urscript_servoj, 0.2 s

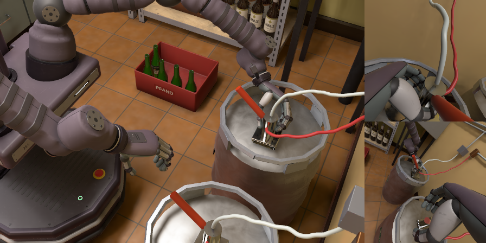R joints -9 18 -11 126 -125 -19 68, 558 -97 755, 9 0 -100, 57 82 6, 50, tips 15 9 140, 21 74 140, 4 75 140, -13 75 136, -27 78 121. L joints 34 67 11 51 50 38 -43, 760 341 557, 19 -77 -61, -97 -25 1, 40, tips 13 -10 140, 21 -64 140, 4 -67 140, -13 -64 136, -27 -63 121. Torso joints 302. Camera 919 -581 1636, -30 57 -77, 88 47 0
servoj([-0.1521, 0.3068, -0.1845, 2.2047, -2.1767, -0.3264, 1.1878]) # right
rq_move(144) # right
set_thumb([0.015, 0.009, 0.140]) # right
set_index([0.021, 0.074, 0.140]) # right
set_middle([0.004, 0.075, 0.140]) # right
set_ring([-0.013, 0.075, 0.136]) # right
set_little([-0.027, 0.078, 0.121]) # right
servoj([0.5943, 1.1754, 0.1948, 0.8843, 0.8735, 0.6698, -0.7494]) # left
rq_move(165) # left
set_thumb([0.013, -0.010, 0.140]) # left
set_index([0.021, -0.064, 0.140]) # left
set_middle([0.004, -0.067, 0.140]) # left
set_ring([-0.013, -0.064, 0.136]) # left
set_little([-0.027, -0.063, 0.121]) # left
set_torso([0.302])

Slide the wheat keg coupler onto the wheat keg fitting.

servoj([-0.1512, 0.3069, -0.1833, 2.2057, -2.1749, -0.3254, 1.1858]) # right
set_thumb([0.015, 0.010, 0.140]) # right
set_index([0.021, 0.074, 0.141]) # right
set_little([-0.027, 0.077, 0.120]) # right
servoj([0.5812, 1.1928, 0.1693, 0.8421, 0.8506, 0.6982, -0.6807]) # left
rq_move(198) # left
set_thumb([0.021, -0.052, 0.128]) # left
set_index([0.020, -0.043, 0.132]) # left
set_middle([0.004, -0.054, 0.136]) # left
set_ring([-0.012, -0.058, 0.134]) # left
